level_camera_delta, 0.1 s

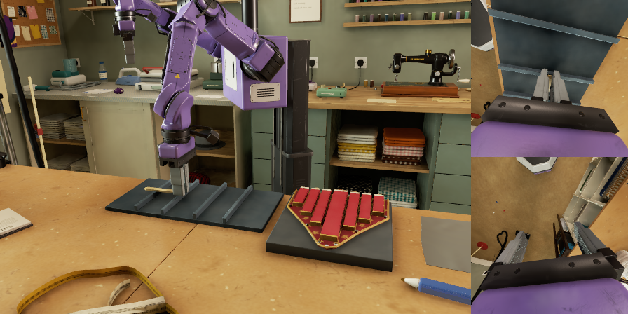R -363 94 1404, 0 100 0, 23 0 -97, 94. L -146 373 904, 0 100 0, -34 0 -94, 11. Camera 408, -1 31 95, 100 3 0

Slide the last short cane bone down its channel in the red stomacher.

R500500500 L500489500500500500489
